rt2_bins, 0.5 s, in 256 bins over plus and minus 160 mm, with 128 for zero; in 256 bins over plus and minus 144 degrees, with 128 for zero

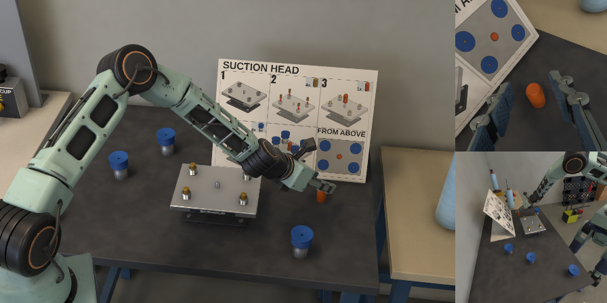R 319 -679 892, 29 -69 -66, -92 -39 1, 50. Base. Camera -705 -160 1930, 74 -20 -64, -26 -97 0

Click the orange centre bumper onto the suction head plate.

0 129 124 112 128 128 128 181 128 128 128
